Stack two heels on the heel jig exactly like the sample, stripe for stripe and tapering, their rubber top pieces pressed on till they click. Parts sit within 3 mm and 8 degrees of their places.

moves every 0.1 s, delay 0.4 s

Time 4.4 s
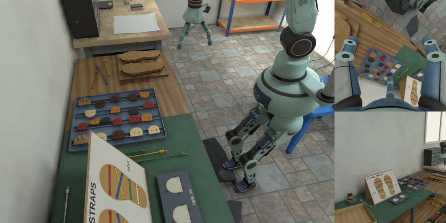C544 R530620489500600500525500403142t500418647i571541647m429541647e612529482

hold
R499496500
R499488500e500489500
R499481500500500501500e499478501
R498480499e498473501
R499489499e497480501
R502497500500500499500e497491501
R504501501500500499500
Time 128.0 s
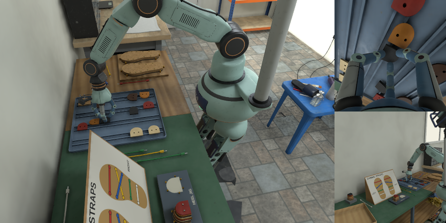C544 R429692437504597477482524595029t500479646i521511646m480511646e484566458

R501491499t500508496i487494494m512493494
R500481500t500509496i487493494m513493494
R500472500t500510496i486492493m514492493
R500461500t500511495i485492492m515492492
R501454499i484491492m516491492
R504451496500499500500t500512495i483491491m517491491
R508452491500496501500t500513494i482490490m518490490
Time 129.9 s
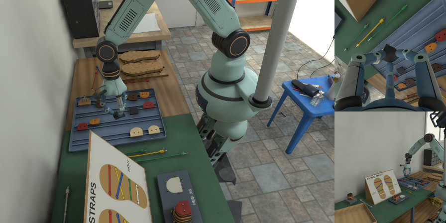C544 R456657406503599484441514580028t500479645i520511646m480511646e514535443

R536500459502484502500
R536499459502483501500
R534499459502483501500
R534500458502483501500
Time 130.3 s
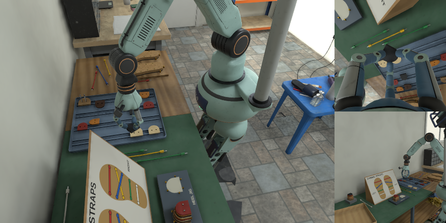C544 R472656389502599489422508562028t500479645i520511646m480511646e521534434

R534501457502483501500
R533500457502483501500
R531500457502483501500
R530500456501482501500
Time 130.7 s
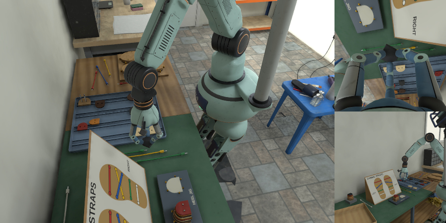C544 R487656371501600493409504541028t500479645i520511646m480511646e527535425

R529500455501482500500
R527500454502483500500
R522500456501484500500
R516501459500486500500
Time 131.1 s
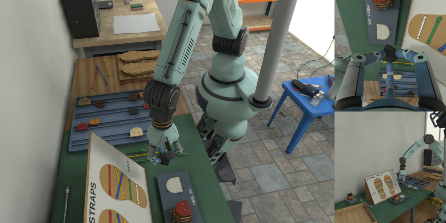C544 R502656352500600498401501516028t500479645i520511646m480511646e533540414

R509505468500489500500
R504510478499493500500
R501512489499497500500
R500512497
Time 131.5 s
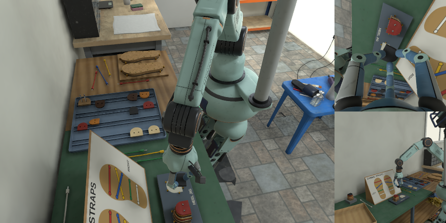C544 R512656333500600500400500491028t500479645i520511646m480511646e537549402

R500508500
R500503500
hold
hold
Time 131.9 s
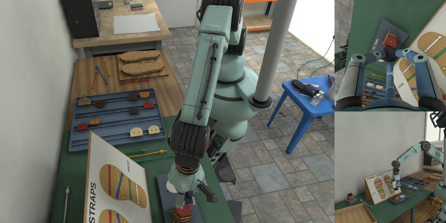C544 R514660325500600500402500482028t500479645i520511646m480511646e537555397

hold
R500509500500498500500
R499520500
R499528500
R500528500
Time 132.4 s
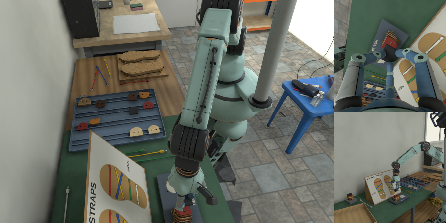C544 R514662325500600500402500482028t500479645i520511646m480511646e537555397

R500520500
R500511500
R500505500
R500504500
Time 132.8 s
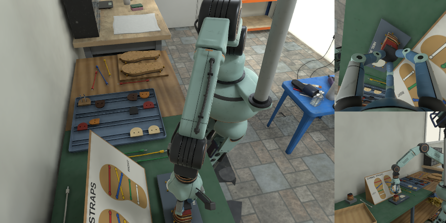C544 R514672325500600500402500480028t500479645i520511646m480511646e535560394

R500504500
R500506500
R500508500
R500511500
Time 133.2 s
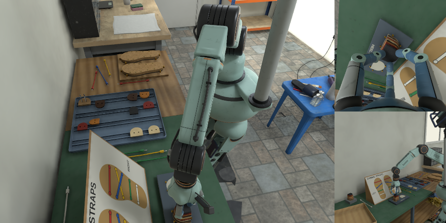C544 R514676325500600500402500480028t500479645i520511646m480511646e535562393

R500512500
R500513500
hold
R500514500
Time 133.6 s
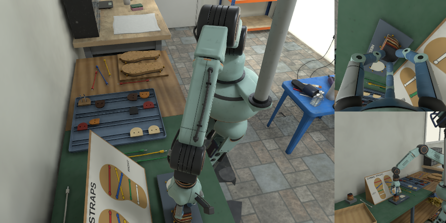C544 R514676325500600499402500480029t500478645i520511645m480510645e535562392

hold
hold
hold
R500510500
R500506500
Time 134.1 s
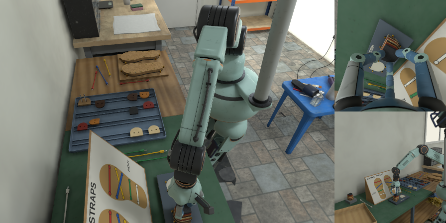C544 R514676325500600499402500480029t500478645i520511645m480510645e535563392

R500503500
R500499500500499500500
R500497500
R500495500
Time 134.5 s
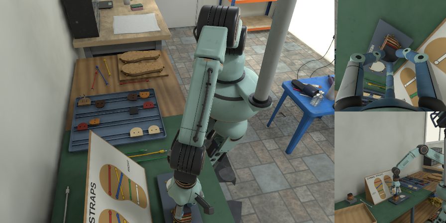C544 R514676325500600500402500480029t500478645i520511645m480511645e535562392

hold
R500498500
hold
hold
